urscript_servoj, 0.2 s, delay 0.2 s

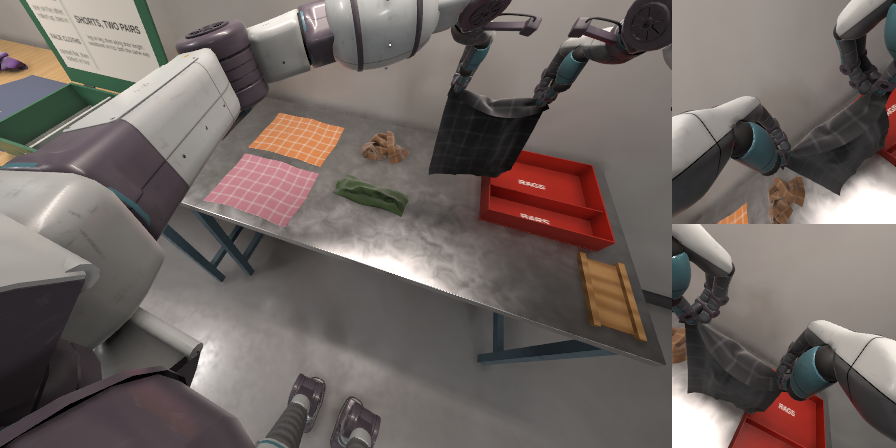R joints 95 43 -66 92 53 -72 41, 871 -196 351, 10 0 -99, 99 10 10, 0, tips 22 53 151, 29 70 154, 6 67 152. L joints 100 25 -74 86 48 -75 54, 876 -6 341, 10 -1 -100, -99 11 -10, 0, tips 20 -54 151, 29 -71 154, 6 -69 153. Torso joints 513. Base. Head 24 57. Camera 156 28 671, 49 22 -84, 41 -91 0
servoj([1.6647, 0.7451, -1.1602, 1.6014, 0.9232, -1.2555, 0.7185]) # right
rq_move(255) # right
set_thumb([0.022, 0.053, 0.151]) # right
set_index([0.029, 0.070, 0.154]) # right
set_middle([0.006, 0.067, 0.152]) # right
servoj([1.7444, 0.4422, -1.2955, 1.5060, 0.8332, -1.3111, 0.9399]) # left
rq_move(255) # left
set_thumb([0.020, -0.054, 0.151]) # left
set_index([0.029, -0.071, 0.154]) # left
set_middle([0.006, -0.069, 0.153]) # left
set_torso([0.513])
set_base([0.000, 0.000, 0.0000])
set_head([0.4212, 1.0014])

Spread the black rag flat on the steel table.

servoj([1.6629, 0.7269, -1.1602, 1.5699, 0.9437, -1.2404, 0.6824]) # right
set_thumb([0.025, 0.077, 0.139]) # right
set_index([0.029, 0.052, 0.146]) # right
set_middle([0.006, 0.061, 0.149]) # right
servoj([1.7428, 0.4480, -1.2916, 1.5076, 0.8326, -1.3266, 0.9574]) # left
set_thumb([0.026, -0.078, 0.140]) # left
set_index([0.029, -0.052, 0.146]) # left
set_middle([0.006, -0.062, 0.149]) # left
set_head([0.4196, 1.0009])
